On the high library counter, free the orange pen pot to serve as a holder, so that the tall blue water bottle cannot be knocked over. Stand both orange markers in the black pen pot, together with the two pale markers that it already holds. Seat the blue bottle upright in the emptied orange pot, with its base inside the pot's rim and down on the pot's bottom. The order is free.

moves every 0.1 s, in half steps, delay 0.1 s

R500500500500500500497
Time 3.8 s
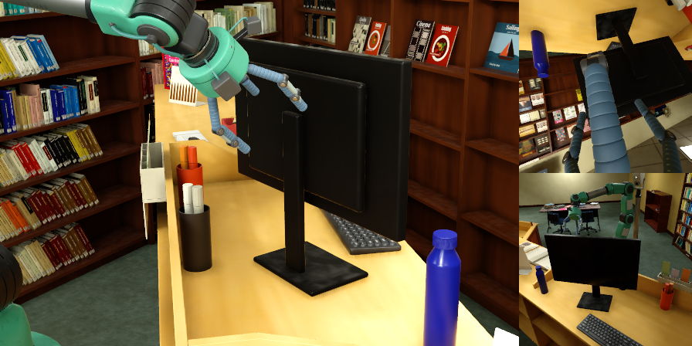C517 R501563552551567553416529545128e341501547

R498502511495492497500
R495506527490478492491
R492510548485462486500
R489514567480448481495
R485518576477440475500
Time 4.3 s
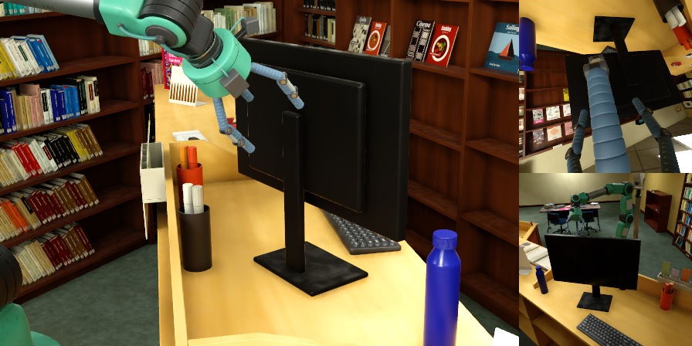C517 R500564559545568557411539525116e342501545

R481518580479436473494
R482518582481436473500
R482520584483436471494
R478520585484436468500
R476518585484436468493
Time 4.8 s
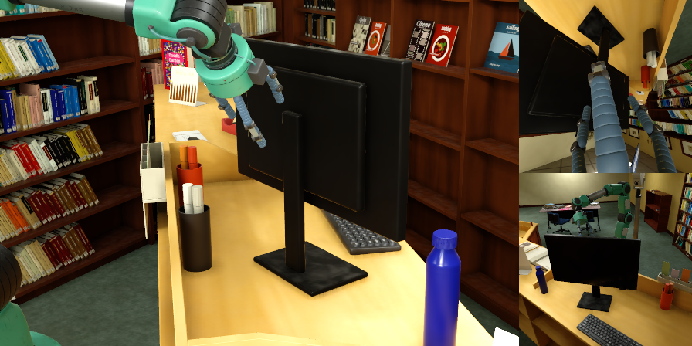C517 R495570581528571565428560465101e348501542

R475520588486436468500
R473520592490436467492
R468520595492438465500
R464522598491440461493
R459524601491444461500
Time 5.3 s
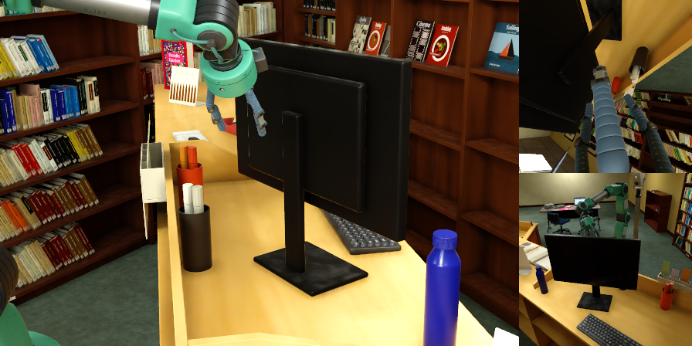C517 R488575605512574567480568429081e354501539

R454522599493448461493
R452522598494454463500
R448522596494462463495
R447522594494464463500
R450522596494462463496
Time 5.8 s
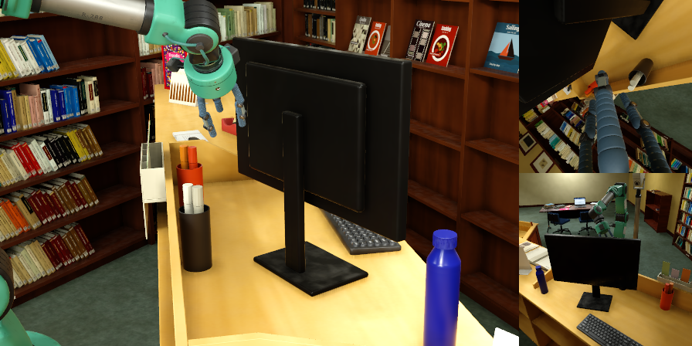C517 R474582634511576564540556427064e351503535

R454522599494458463500
R459524602494454465497
R461524602494450465500
R463524604494448465500
R465524603496446466500
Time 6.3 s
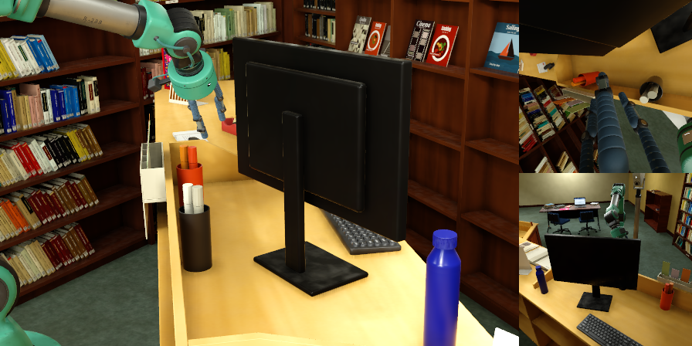C517 R464588658510577563579533447057e356503536

R467524605498444466496
R469526605500444465500
R470524607500442465500
R472522606502440465500
R472524608504440465497
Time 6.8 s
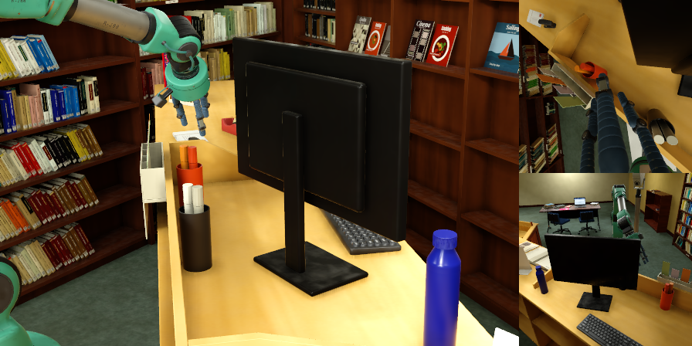C517 R455596689501578563600498500053e372505551

R472524606506438464500
R476526606506438466500
R479536601507446470500
R481548591508458476500
R485552566507474485500
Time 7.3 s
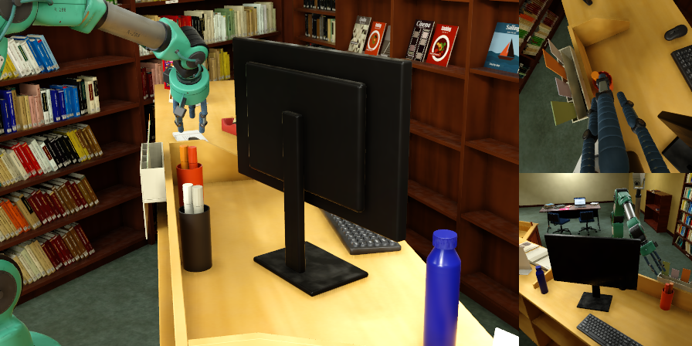C517 R448605716491577564583470548050e384511570

R495546541
R497528519
R499512506
hold
hold
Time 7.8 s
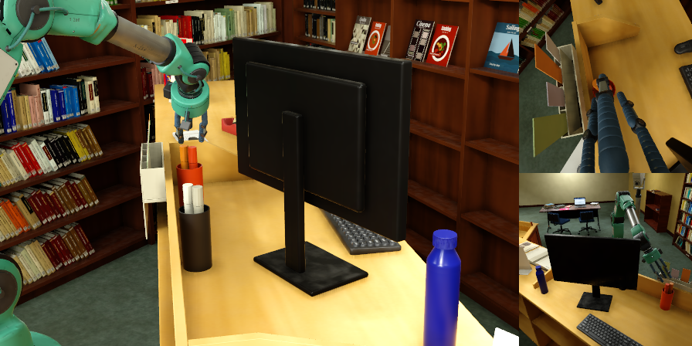C517 R447611722490576565580467551050e386514574

R502502502
R501516506
R500528510
R499540516
R499542518
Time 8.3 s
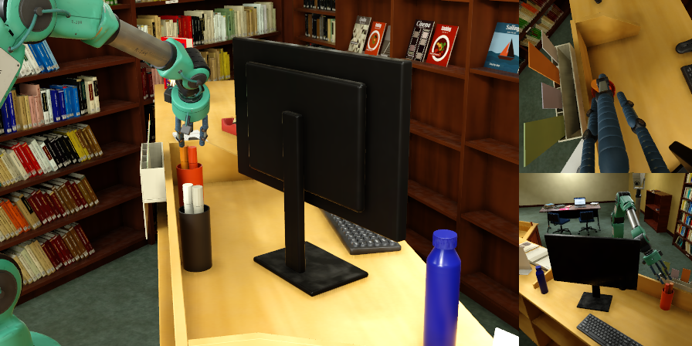C517 R447617724490575565580467550050e388515577

R499536520
R497522521500500500472
R496508515
R499502508
hold
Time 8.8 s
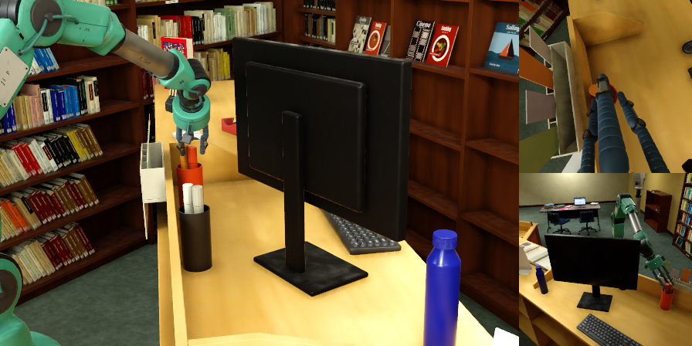C517 R447622728490576565580467551048e390517582

hold
hold
hold
hold
R498476500500500500490
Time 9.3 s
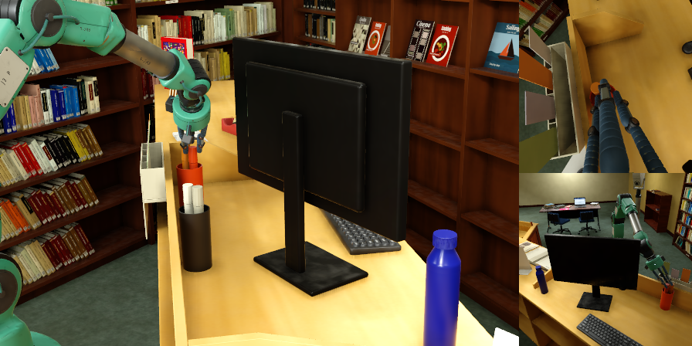C517 R447622728490576565580467551029e390518582

R498450500
R500422498
R500408500
R500396500
R500392500
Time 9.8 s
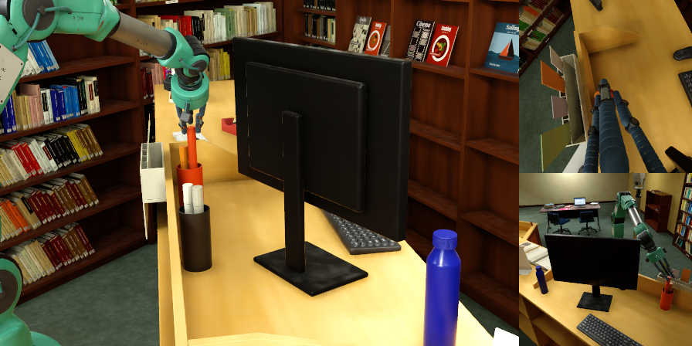C517 R447605728490575565580467550029e387514578

R500392500
R500392500
R500394500
R502394498
R504402485500504500500
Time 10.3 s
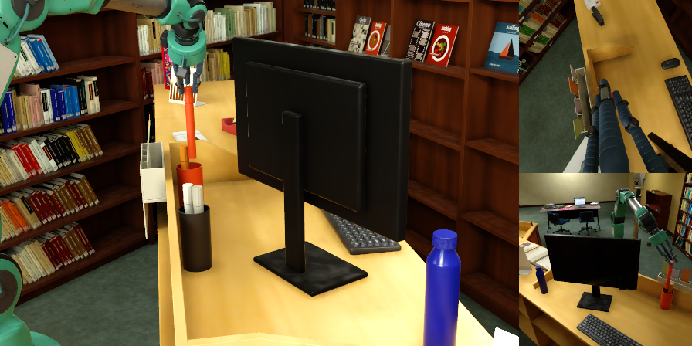C517 R447573728490576565580467551029e384509573

R504416467500508500500
R508442440502516500500
R514470416500522500500
R516490402500526500500
R516498396498528500500
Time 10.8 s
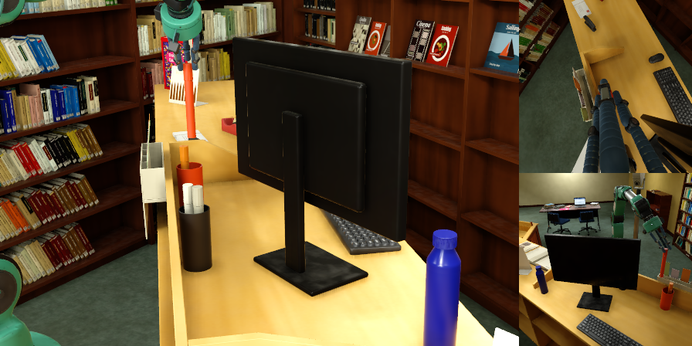C517 R450560711500575566587467537029e375504558

R516504394498530500500
R518504393498530498500
R518504391496530499500
R518504393496530501500
R518504393496530501500
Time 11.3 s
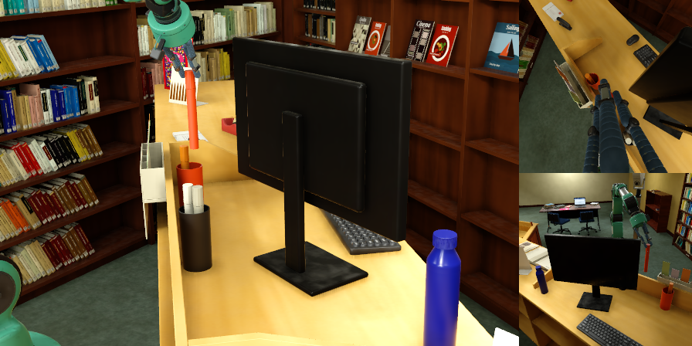C517 R454561682518575564594467512029e360503537

R518506391498530500500
R516504392498530500500
R516504394496528499500
R517508400496528499500
R515514410498526500500
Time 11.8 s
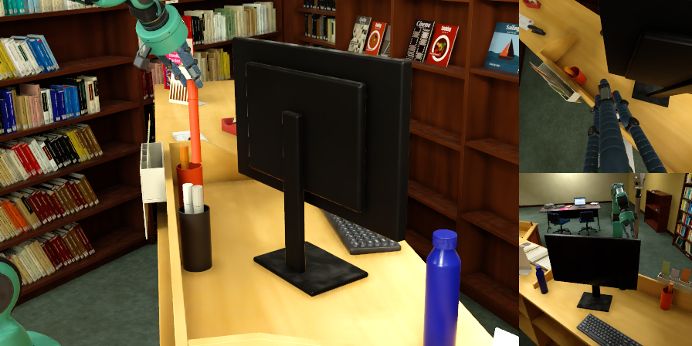C517 R458563657532575558594467491029e347505524

R509522437498518500500
R506526466496510501500
R504520487
hold
hold
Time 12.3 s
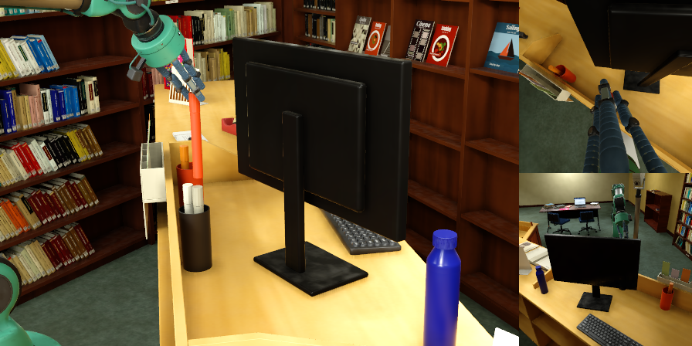C517 R460567645538576553593468480029e339507518

hold
hold
R500502500
R500520502502500498500
R500540500
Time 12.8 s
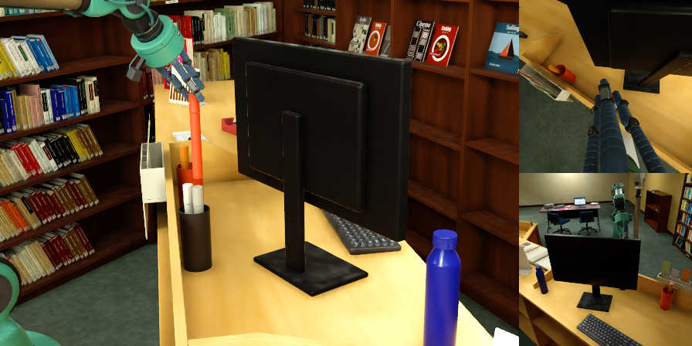C517 R460568645538576553592467480029e339507518

R497548496
R495548493
R495546493
R497542494
R500542498
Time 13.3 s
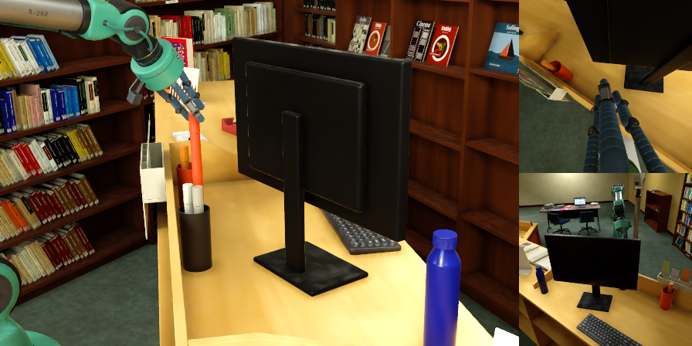C517 R459581644539575554592467480029e338508518

R500544500
R500558502498500500500
R503570504
R503582506498500502500
R503586504
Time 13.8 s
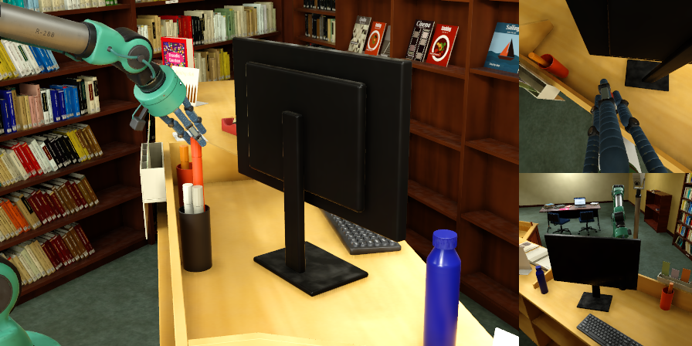C517 R460596645538576553592467480029e341509520

R502582502498500500500
R500576500
R498564498
R497556496502500498500
R497544496
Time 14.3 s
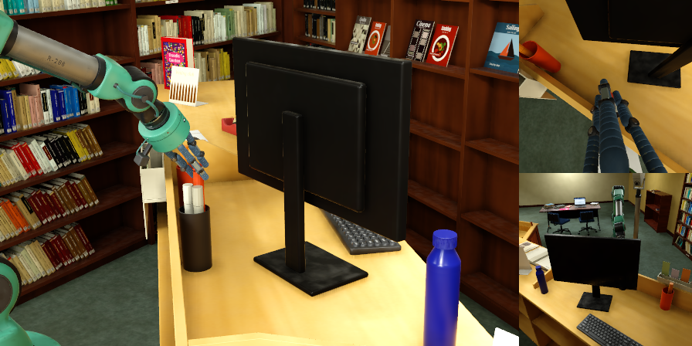C517 R460616645538576552592467481029e346510525

R499530496502502500500
R500514498
hold
hold
hold
R500500500500498500510
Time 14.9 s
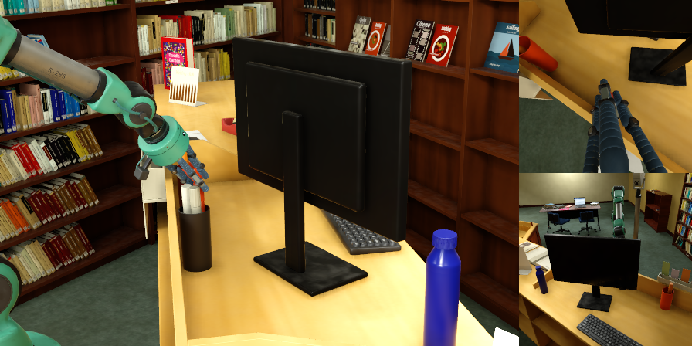C517 R459622644539576553592467480029e348510526

R500500500500500500509
hold
hold
hold
hold
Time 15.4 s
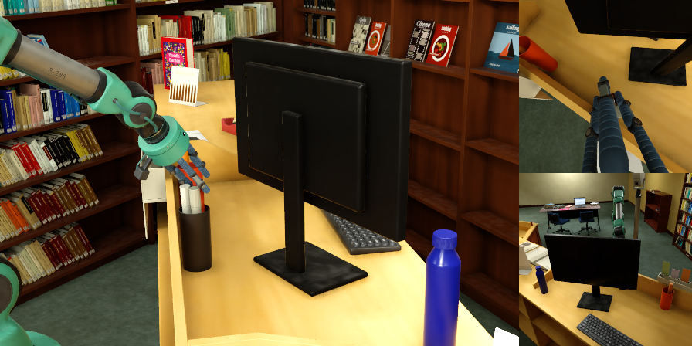C517 R459622644539576553592467480038e348510526

R500496500
R500474498
R498450500500498500500
R495430509500494500500
R494426523500490500503
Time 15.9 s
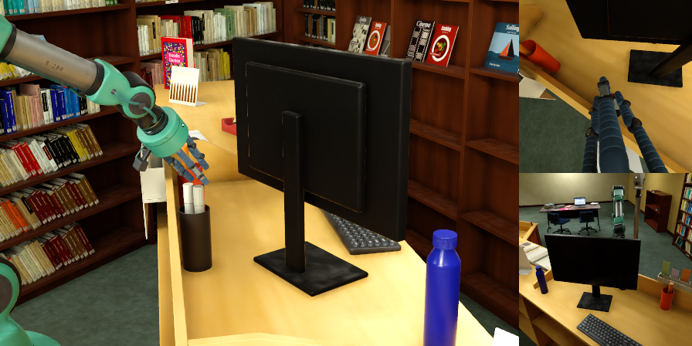C517 R459613645538576553592467481038e345510524

R489442553500482500500
R484466582500474500506
R481486603500466500500
R478492609502462502508
R477494612502460502500
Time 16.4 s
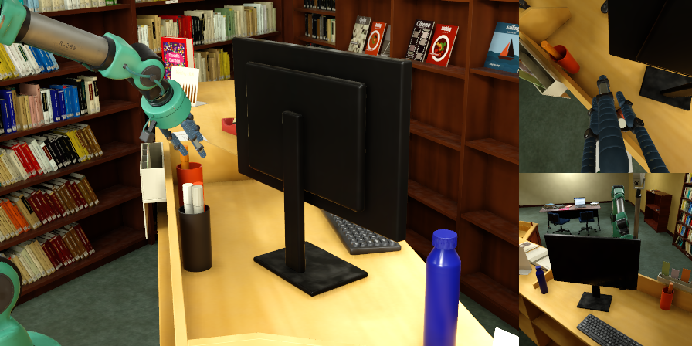C517 R455604666524576560594467504046e355508532

R479498613502460500500
R477498612502462500500
R476496610504462501503
R477496612504460501500
R479496611502460502500
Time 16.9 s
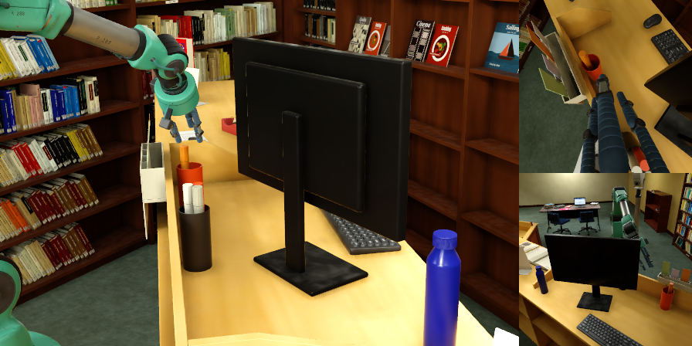C517 R449603696502576565587467537049e372509552

R479498611502462502500
R478500609504464501500
R480518595502470502500
R481536578502478502500
R487544553504488501500
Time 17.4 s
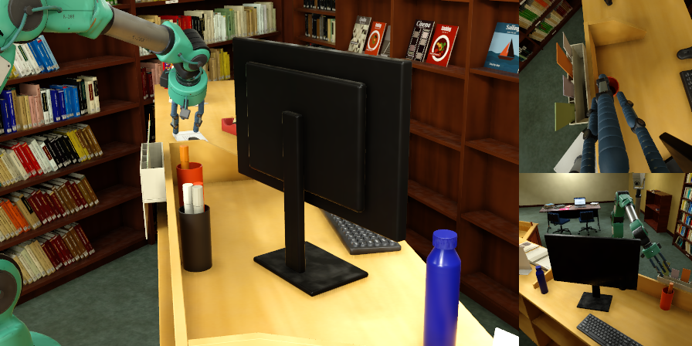C517 R444605720483577562574468559049e384514571

R491540532
R496522513
hold
R500500498500500500500
hold
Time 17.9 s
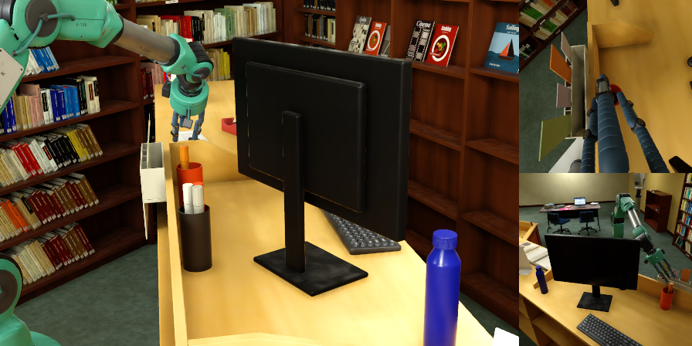C517 R442611726481575563572467561049e388517578

hold
R499516504
R498530511
R496544515
R494542515
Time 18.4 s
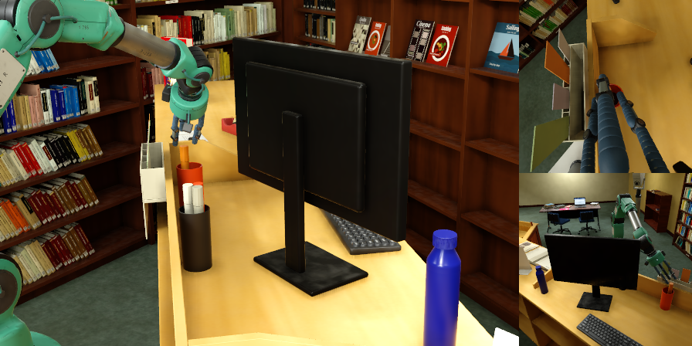C517 R442617728481576563572468561049e389519581

R493534517
R494522521500500500473
R494508515
R495502509
hold
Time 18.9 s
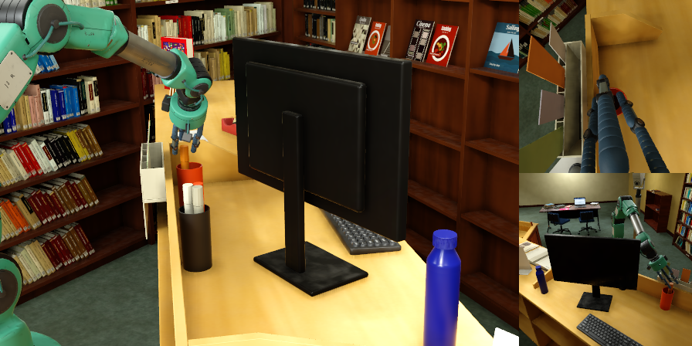C517 R440622732481576562572468562039e391521585

hold
hold
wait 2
R500474500502500500490
R500446500
R500416498
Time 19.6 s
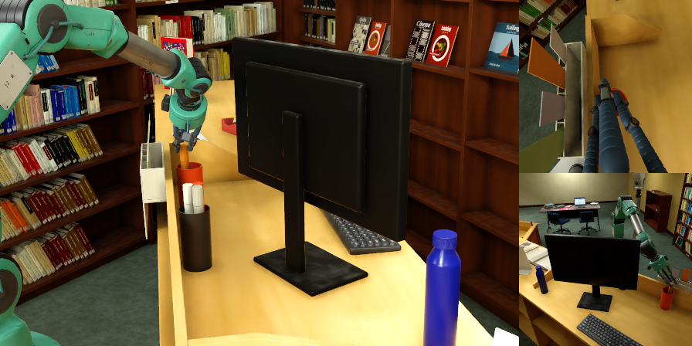C517 R440621732481575563572467561029e390521584

R500400500
R500390500498500500500
R500386500
R500388502
R502390500
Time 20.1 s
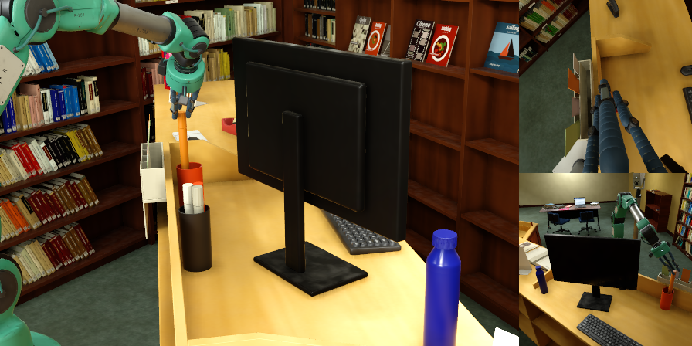C517 R440591732481576563572467561029e387514579

R502392489500502500500
R504402475500506500500
R505424448502514500500
R511452421500522500500
R511476401500526500500
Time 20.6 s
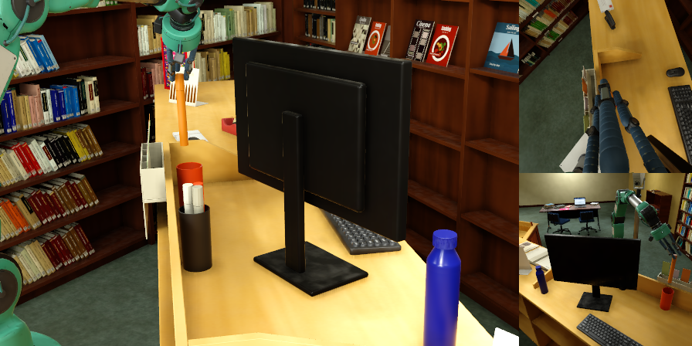C517 R441568724486575564576467555029e380508567

R514488392498530500500
R513496388498530500500
R513496388498530498500
R515498388496530499500
R515496388496532501500
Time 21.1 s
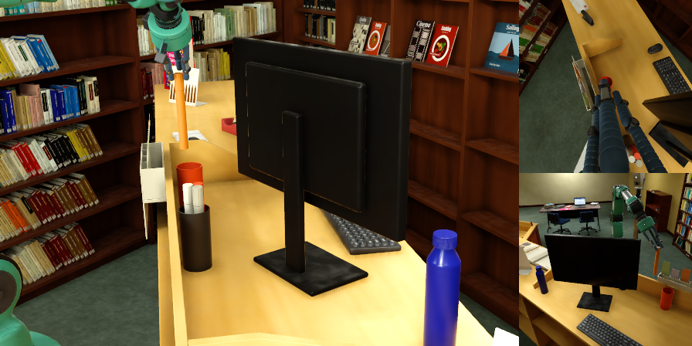C517 R445565695504574567588467533029e364505542

R515498388496532501500
R513496388498530500500
R515496386498530498500
R515496388496532499500
R515498388496532501500
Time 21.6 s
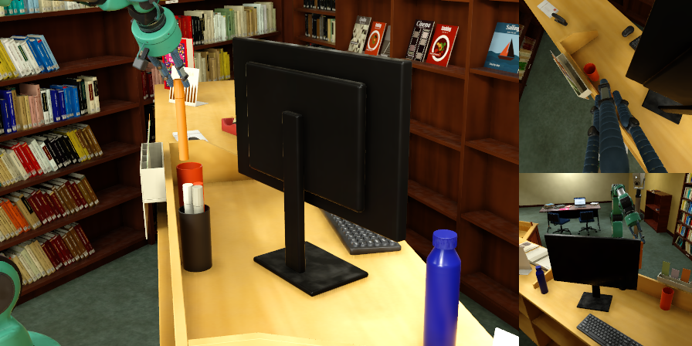C517 R449564665522574563594467507029e346507522

R515498388496532501500
R516500392496530501500
R512504403496528499500
R509516434498520498500
R506524462498512500500
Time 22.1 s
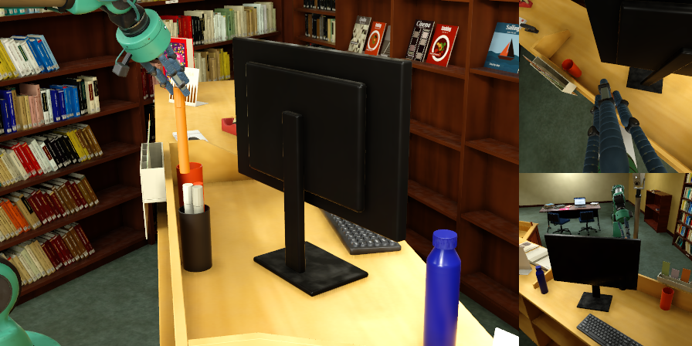C517 R452564638537575555593467483029e330512511

R506520487
R503508495
hold
hold
R500520500
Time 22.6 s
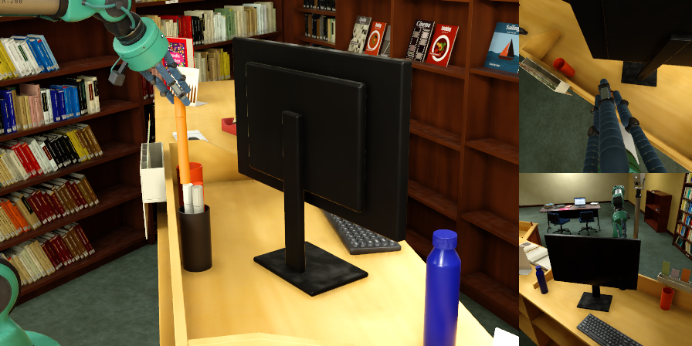C517 R453567635538575553592467480029e329512511

R502540500
R505550503
R505548507
R503546508
R503544506
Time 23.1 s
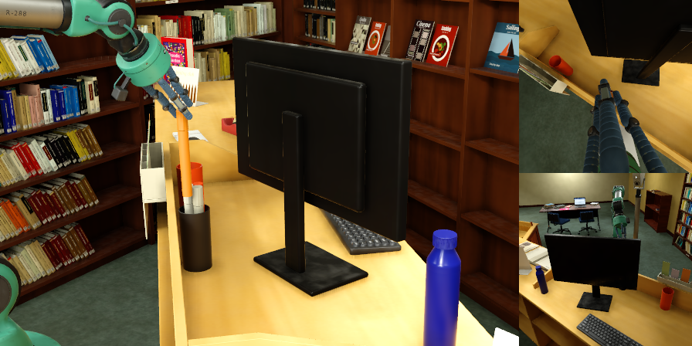C517 R454578636538576553592467480029e331513512

R500542500
R500544498
R500556498
R497570496
R497584496502500498500
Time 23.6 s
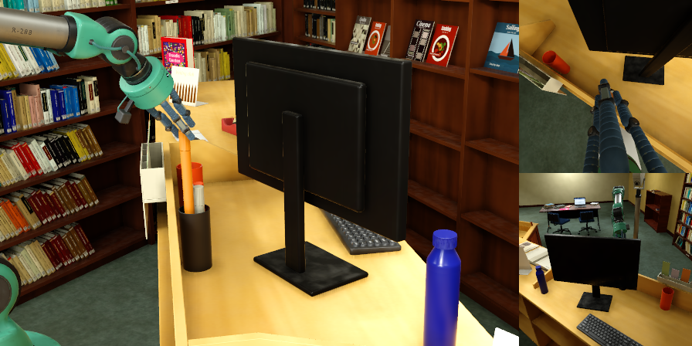C517 R454590636538576553592467480029e331513513

R495582495
R497580494
R500574498
R500566500
R500558502
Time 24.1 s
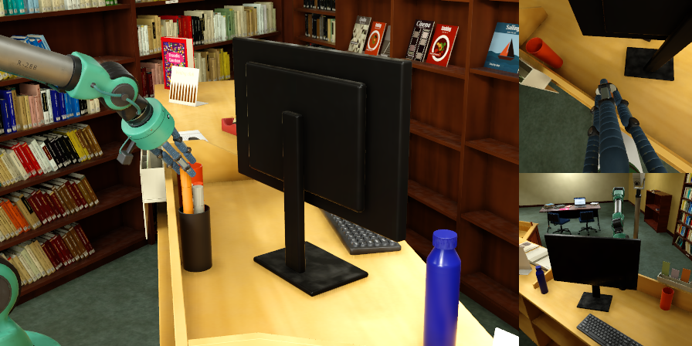C517 R453611635539575554592467480029e334515515

R500544502
R500530502498500502500
R500514500
hold
hold
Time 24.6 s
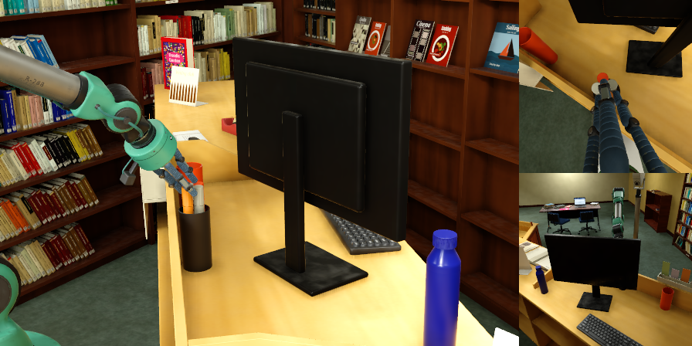C517 R453622636538575553592467480029e338515518

R500500500
hold
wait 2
R500500500500500500510
R500500500500500500509
hold
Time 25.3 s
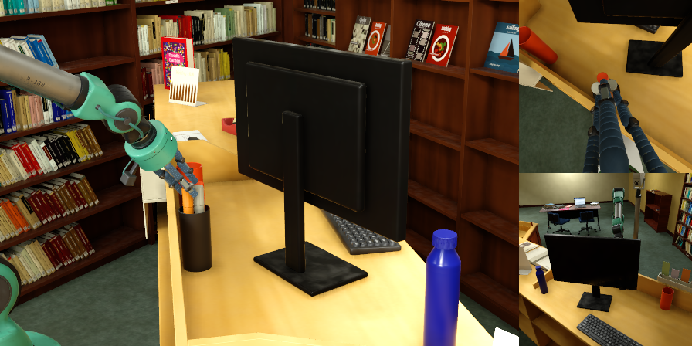C517 R453622636538575553592467480029e338515518

hold
R500494500
R500474498
R499450496
R508428488504506501500
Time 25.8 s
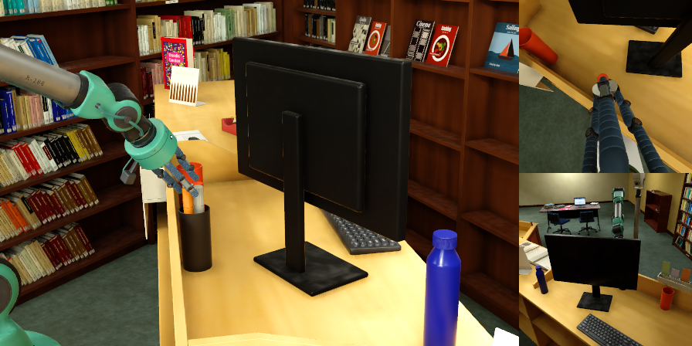C517 R453619635538575553592468480038e336515517

R521422478509514505505
R539438465516526509500
R555464452522538512508
R562482449527546514500
R562490447529548515506
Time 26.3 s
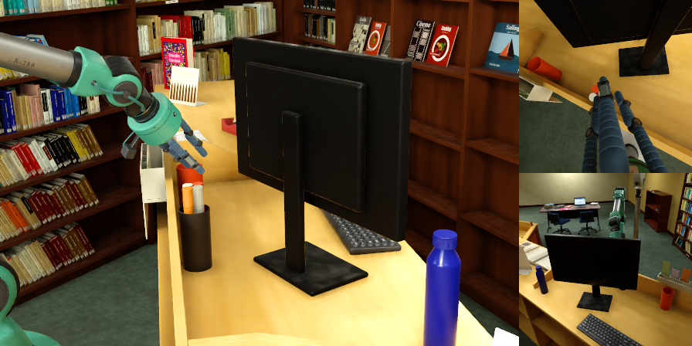C517 R463604627545571554587479456046e328516518

R562494447531550515500
R560494449529550515503
R556494450529550513500
R557496452529550513503
R557496452529550515500
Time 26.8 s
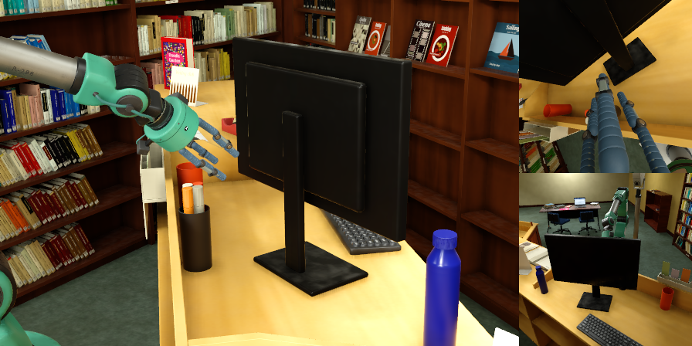C517 R477602615557564551564505423051e326515522

R555494452529550515500
R555496454529550515500
R553496452529550513505
R555496452529550513500
R555496452527548514500
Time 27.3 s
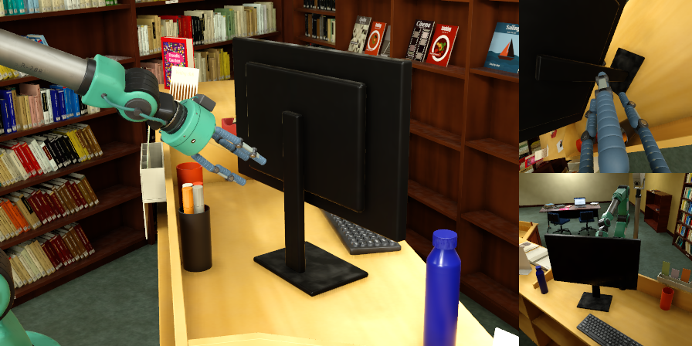C517 R492600601569561539517538409060e332508528

R553496452527546514500
R553498452527544514505
R554496450527544514500
R559496443527548514503
R566496438529550515500
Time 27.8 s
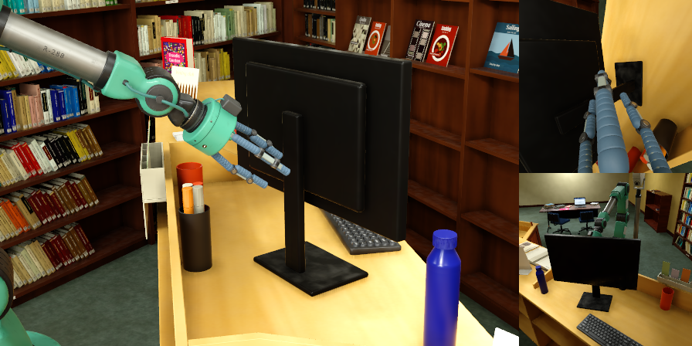C517 R505599590574562526479558421065e339503532

R572494435529550515503
R577492430529548515500
R580492425527548514503
R584492421525546514500
R586492422522542512500
